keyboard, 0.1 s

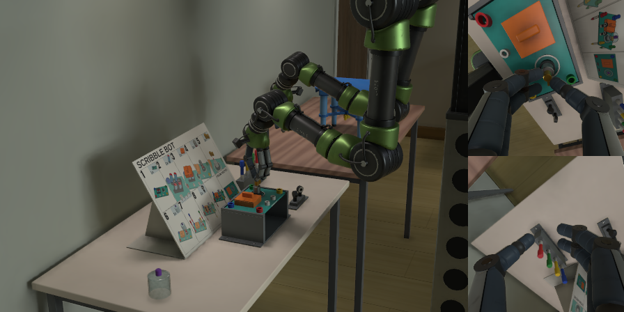R 152 626 2155, 0 100 0, 57 0 -82, 30, tips 0 -24 146, 12 23 146, -12 23 147. L 52 662 1775, 1 100 0, -57 0 82, 9, tips 0 14 145, 12 -12 147, -12 -12 147. Base. Camera 1579, -1 32 95, 100 2 0

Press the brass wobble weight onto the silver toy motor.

R> x1 L> f1 x8 thumb 0 -1 0 index 0 2 0 middle 0 2 0
